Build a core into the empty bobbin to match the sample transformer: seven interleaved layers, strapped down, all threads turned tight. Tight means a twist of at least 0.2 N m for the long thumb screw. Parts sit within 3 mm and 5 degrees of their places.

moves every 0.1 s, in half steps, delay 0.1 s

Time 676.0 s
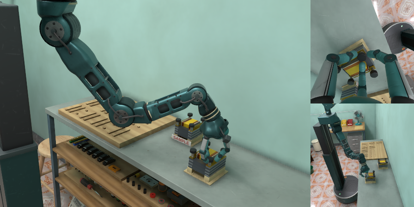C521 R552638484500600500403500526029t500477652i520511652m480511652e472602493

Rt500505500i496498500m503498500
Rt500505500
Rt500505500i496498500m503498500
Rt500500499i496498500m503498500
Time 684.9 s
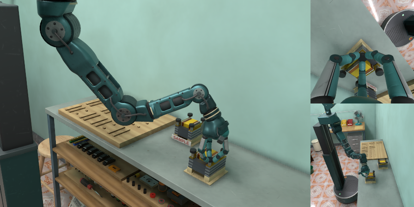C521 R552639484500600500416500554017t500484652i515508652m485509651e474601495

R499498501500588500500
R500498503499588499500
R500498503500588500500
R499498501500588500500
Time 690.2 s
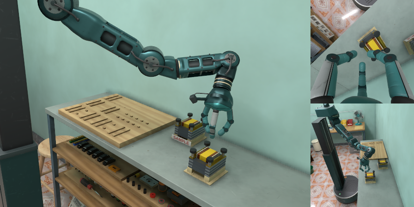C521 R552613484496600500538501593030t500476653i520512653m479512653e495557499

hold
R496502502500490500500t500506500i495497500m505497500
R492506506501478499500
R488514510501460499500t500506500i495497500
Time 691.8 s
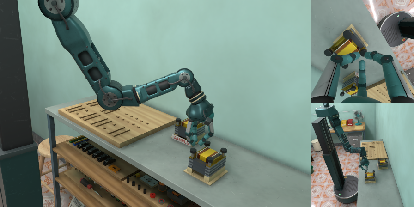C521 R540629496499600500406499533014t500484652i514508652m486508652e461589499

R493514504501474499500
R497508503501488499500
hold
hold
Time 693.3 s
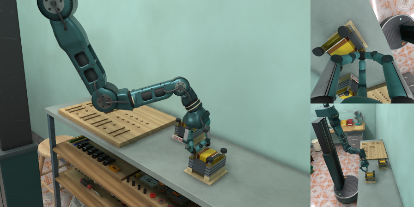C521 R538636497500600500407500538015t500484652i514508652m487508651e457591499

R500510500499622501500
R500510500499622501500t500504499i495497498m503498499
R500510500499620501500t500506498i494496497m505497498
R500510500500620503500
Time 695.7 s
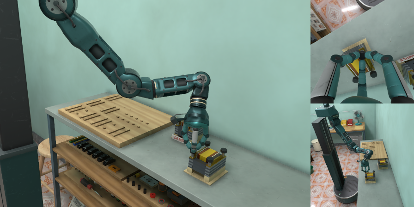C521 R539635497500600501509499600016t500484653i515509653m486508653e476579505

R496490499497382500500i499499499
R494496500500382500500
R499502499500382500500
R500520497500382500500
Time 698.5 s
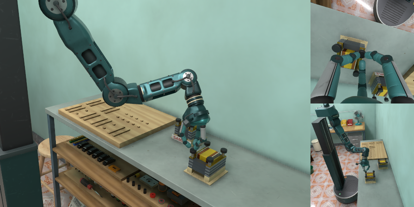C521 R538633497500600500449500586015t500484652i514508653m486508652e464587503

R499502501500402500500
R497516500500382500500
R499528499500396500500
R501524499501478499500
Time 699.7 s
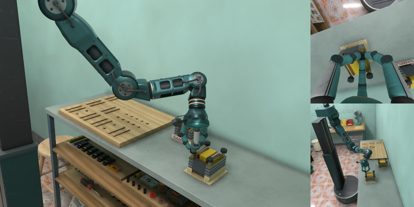C521 R538636497501600501511499599014t500487651i514508653m486508653e473581505

R499480499500436503500t500493504
R499478499500392500500t500498501
R496488499499384499500t500502499
R494496500497382500500t500503498
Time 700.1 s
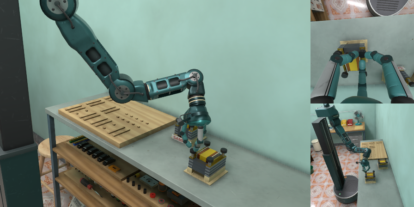C521 R538633497500600501468499595017t500481654i514508653m487508653e469584504

R499502499500380500500
R501520499500380500500t500502499m499500500
R501532499500398500500
R499524499501478499500
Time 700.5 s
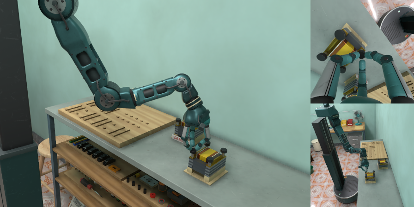C521 R538636497499600499407499536015t500484653i514508653m487508653e458590500

R497512500501566499500
R497512500500612500500
R500510500500622503500
R500510500500622503500
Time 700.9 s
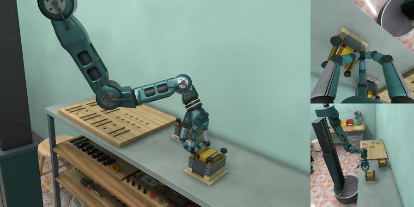C521 R538637497501600501431500573015t500484652i514508653m486508652e460590501

R499510499500622503500
R499510499500624503500t500499501
R497506500499608504500
R497492500497526503500
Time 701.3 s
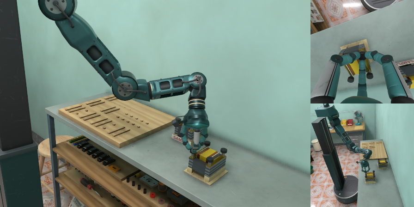C521 R538637497501600501511499599016t500485652i515509653m486508652e473581504

R499478499497436503500i498499499
R496478499499392501500i499499499
R493488499499382501500
R494498497500382500500
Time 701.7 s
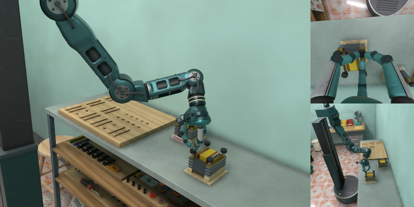C521 R538633497500600501468499595015t500484653i513508652m486508653e469584504

R499504499500382500500i501500501
R501518499499382499500
R503530500500396497500
R501524499501478499500
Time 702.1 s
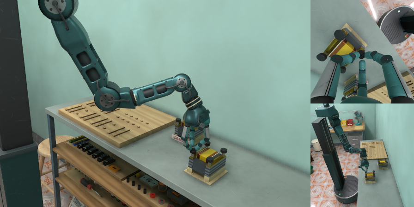C521 R538636497499600499407500537016t500484653i514508653m486508653e458590500

R499512499500566500500
R497510500500612503500
R497510500500622503500t500501500
R499510499499622501500t500501499i499500499m501499500
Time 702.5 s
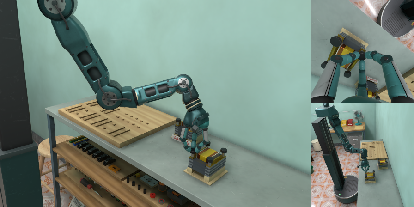C521 R538637497500600501432500573016t500483653i514508653m486508653e460589501

R499510499499622501500
R497510500500624503500
R497506500499608504500t500501500
R499490499497526503500
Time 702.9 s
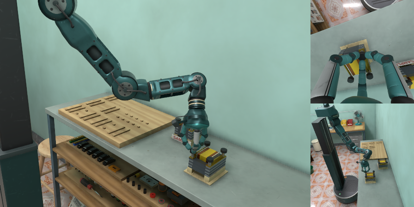C521 R538637497501600501511499599017t500483652i515508652m485508653e473581505

R499476499497436503500i498499500m502499500
R496478499499392501500
R493488499499390501500i499500500m500500499
R494496497499430499500m499500500
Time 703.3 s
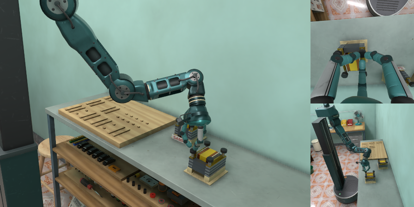C521 R538633497500600501468499595013t500485652i513508652m487507653e469584504

R500500497499474499500t500499500i501500500
hold
hold
hold
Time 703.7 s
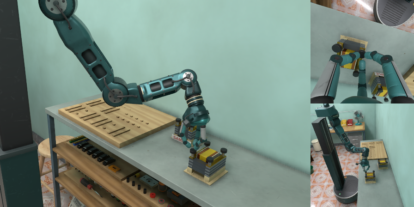C521 R538633497500600500449500586015t500484652i514508652m486508652e464587503

hold
R497500500500452500500
R499504501501402501500
R499518499500382500500
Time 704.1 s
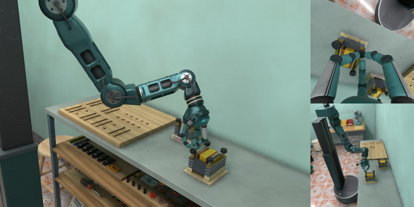C521 R538634497499600500430500572015t500484652i514508652m486508653e463588502

R501528499500398497500
R501524499501478499500
R500512500501566499500
R499512501500610500500t500500501
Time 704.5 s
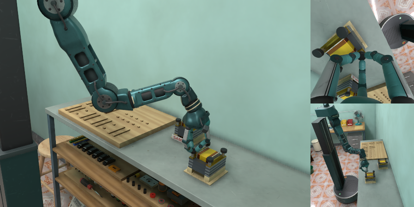C521 R538637497500600500408500539015t500484652i514508652m486508652e457591499

R500510500499620501500
R501510499500622503500
R501510499500622503500
R499510499499622501500
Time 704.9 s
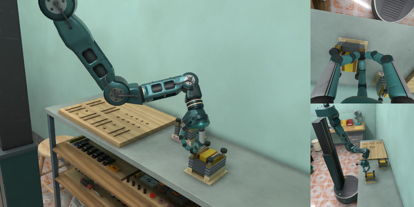C521 R538637497501600501469499595015t500485652i514508652m486508652e466586503

R499508499497606503500
R500492497499526504500t500499501
R500478497500438503500
R499480499500392500500
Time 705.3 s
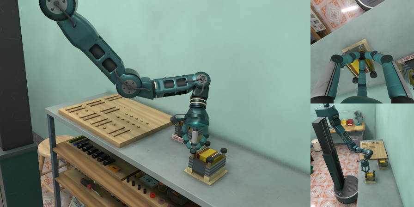C521 R538636497500600501509499600015t500484653i514508652m486508653e476579505

R494490500499382499500
R494496500499380499500
R499502499499382499500t500500499
R501518499500382500500
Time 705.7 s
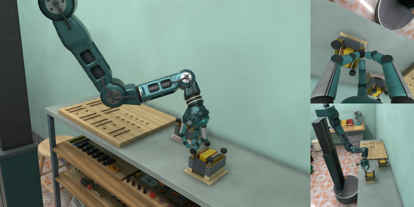C521 R538633497500600500430500572015t500484653i514508652m486508653e463588502

R501532499500398500500
R500526497501478499500
R499512499501566499500
R497510500500610500500t500499501
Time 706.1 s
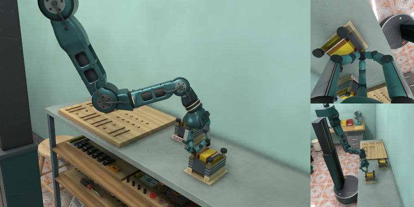C521 R538637497500600500408500538016t500484652i514508652m486508653e457591499

R499510501500622503500t500500501
R500510500500624503500
R499510499499622504500
R497510500499622504500m501499500
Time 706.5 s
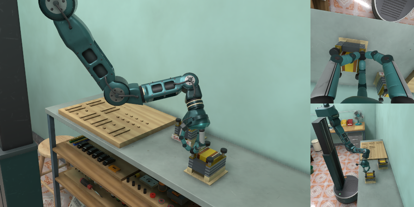C521 R538637497501600501469499595016t500485652i515509653m485508653e466586503

R497506500497608503500i498499500
R497492500497526503500
R497478500500436503500t500499501m502499499
R496478499499392501500t500499501
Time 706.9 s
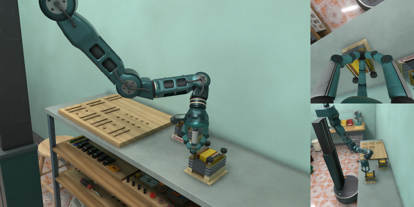C521 R538636497500600501509499600015t500484653i514508653m486508653e476579505

R494488497497382500500t500499500m500500499
R496498499500382500500t500500499m499500501
R499502499500382500500i501500500m499500501
R500518497500382500500
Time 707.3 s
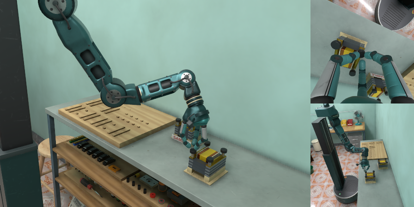C521 R538633497499600500431499572015t500484652i513508653m486508652e463588503

R501532499499396499500
R501526499501478499500
R499512499501566499500
R497510500501612501500t500500501
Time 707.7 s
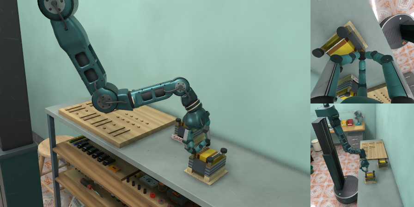C521 R538637497500600500408500538016t500484652i514508653m486508653e457591499

R500510500500622503500m501500500
R500510500500622503500
R499510499499622501500
R497510497499622504500i498499499m501500499
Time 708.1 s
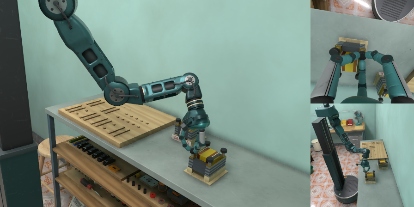C521 R538637497501600501469499595016t500484652i515509653m486508653e466586503

R496506499499608504500
R497492500497526503500
R497478500497436503500m502499499
R496478499499392501500
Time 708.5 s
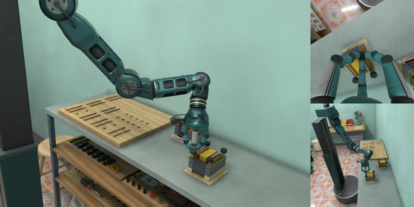C521 R538636497501600501509499600015t500484653i514508652m486508652e475579505

R494488497499392501500
R496496496497430500500m500500501
R500500497499474499500
R503502500i500500501
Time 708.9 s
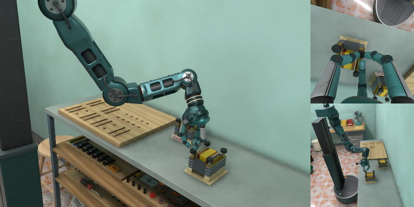C521 R538633497500600499449501586014t500484653i513508652m487508652e465587503

hold
hold
hold
R497500500501452501500
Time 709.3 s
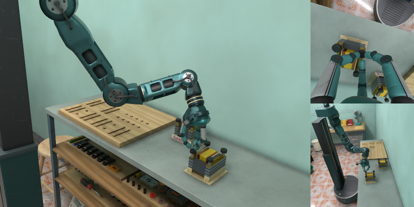C521 R538634497500600500449500586015t500484653i514508653m486508653e464587503

R499504501501402501500
R499518499500382500500
R501528499500396497500
R501524499500478497500
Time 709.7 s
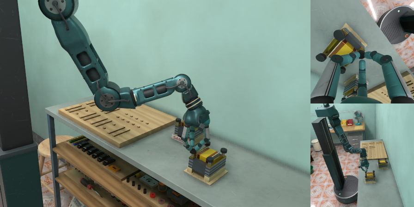C521 R538636497499600500407499537015t500484653i513508653m486508653e458590500

R500512500501566499500i500500499
R499512501501610501500
R500512500500620503500
R500512500500622503500
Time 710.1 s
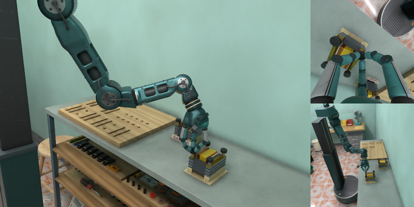C521 R538637497501600501432500573014t500485652i514508652m486508653e460589501

R499512499499622501500
R499512499499622501500t500498501
R499508499499606504500m500500499
R499492499499526504500
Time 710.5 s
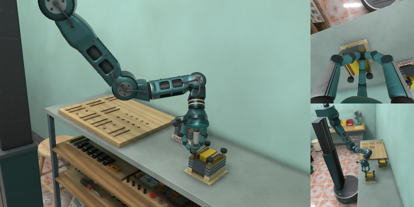C521 R538637497502600501511499599014t500485652i514508652m486508653e473581505

R499478499500438503500
R499480499500392500500
R494488497499382499500m500500501
R496496499499380499500t500501500
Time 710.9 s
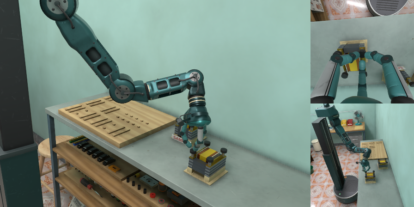C521 R538634497500600501468499595015t500483653i514508652m486508652e469584504

R499502499500380500500
R501520499500380500500
R501532499499398499500
R500524500500480497500
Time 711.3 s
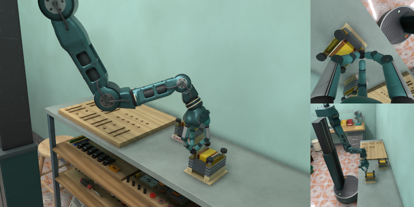C521 R538636497499600500407499536015t500484653i514508652m486508653e458590500

R497512500501566499500
R497512500501610501500t500499500
R500512500500622503500
R500512500500624503500
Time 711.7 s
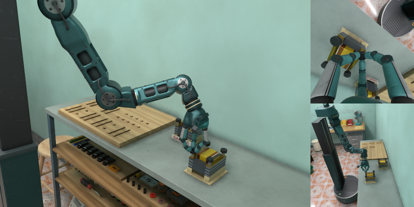C521 R538637497501600501431500573015t500484652i514508652m486508652e460590501

R499510499500624503500
R499510499499622504500i500500501
R499506499499606504500
R499492499497526503500
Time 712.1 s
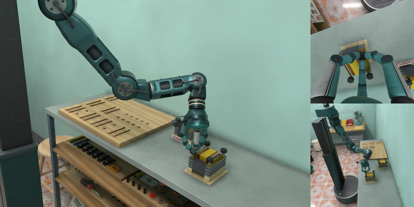C521 R538637497501600501511499599015t500484652i514508653m486508653e473581505

R497478500497438503500
R496478499499392501500i499499499
R494488497500382500500
R494498497500382500500
